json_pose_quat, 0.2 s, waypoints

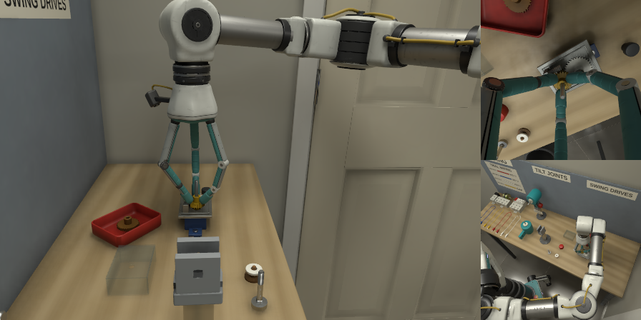R 565 -13 64, -2 0 -100, -35 -94 1, 14, tips 0 -11 199, 12 8 199, -13 8 199. Base. Camera 174 432 361, 52 -78 -36, -82 -56 3
{"arm": {"position": [0.565, -0.013, 0.064], "rotation": [0.001, 0.984, -0.177, -0.012], "gripper": 0.014, "thumb": [0.000, -0.011, 0.199], "index": [0.012, 0.008, 0.199], "middle": [-0.013, 0.008, 0.199]}, "base": [0.000, 0.000, 0.000]}

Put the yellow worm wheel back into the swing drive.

{"arm": {"gripper": 0.025, "thumb": [0.000, -0.017, 0.199], "index": [0.016, 0.010, 0.199], "middle": [-0.016, 0.010, 0.199]}}
